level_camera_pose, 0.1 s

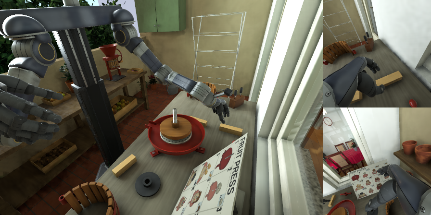R -225 139 255, 69 62 36, 47 -1 -88, 96, tips 15 -12 123, 21 106 124, 4 106 125, -13 107 122, -28 104 102. L 285 480 630, 35 91 -21, -53 1 -85, 44, tips 15 -17 124, 24 -76 125, 6 -76 125, -10 -40 66, -21 -39 59. Base. Camera 563, -4 53 85, 100 8 0
R444535314569562536547499412096t500500500i500500500m500500500r500500500l500500500 L571620408535591479447501415044t500500500i500500500m500500500r500500500l500500500 B500500500

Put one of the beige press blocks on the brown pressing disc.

L572621408535591479448500415044m500499500
